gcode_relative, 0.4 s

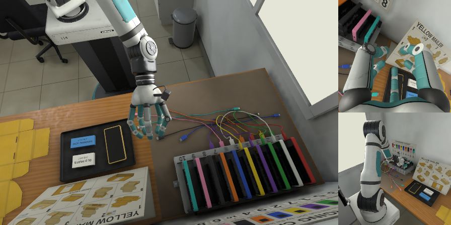R 656 250 1069, 85 -9 -52, -26 -93 -25, 49, tips 0 -33 147, 31 -10 146, 19 26 147, -19 26 147, -31 -10 146. Base. Camera 822 288 1599, -38 6 -92, 19 98 -2

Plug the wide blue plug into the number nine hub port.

G91 G1 X-4.1 Y18.9 Z-19.2 A3.6 B3.5 C-7.3 S60.5
M100 (thumb) 0.0 -7.2 -0.3
M100 (index) 6.5 -2.6 0.1
M100 (middle) 4.0 5.5 -0.5
M100 (ring) -3.9 6.1 -0.5
M100 (little) -5.9 -2.6 0.0
